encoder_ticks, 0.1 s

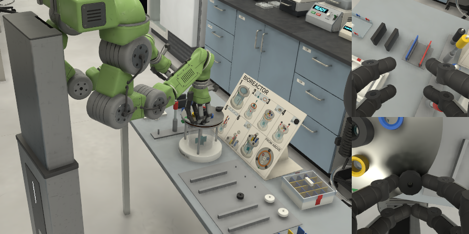R joints -18 -24 87 43 51 -135 157, 460 -73 190, -1 1 -100, 3 -100 -1, 22, tips 19 -18 147, 18 19 147, -18 7 143, -18 -6 143. L joints -3 -39 68 89 16 -93 133, 535 225 247, 64 17 -75, 25 -97 0, 32, tips 18 24 147, 18 -24 147, -18 -25 147, -18 24 147. Torso joints 788. Base. Camera -481 -1223 1033, 51 71 -49, 82 -57 3
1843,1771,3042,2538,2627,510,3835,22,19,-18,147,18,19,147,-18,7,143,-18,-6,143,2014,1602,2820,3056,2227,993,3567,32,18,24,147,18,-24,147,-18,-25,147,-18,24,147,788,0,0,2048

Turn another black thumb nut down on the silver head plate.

1847,1784,3029,2541,2633,501,3764,24,19,-20,147,18,20,147,-18,8,143,-18,-7,143,2014,1602,2820,3055,2227,993,3567,32,18,24,147,18,-24,147,-18,-24,147,-18,24,147,788,0,0,2048
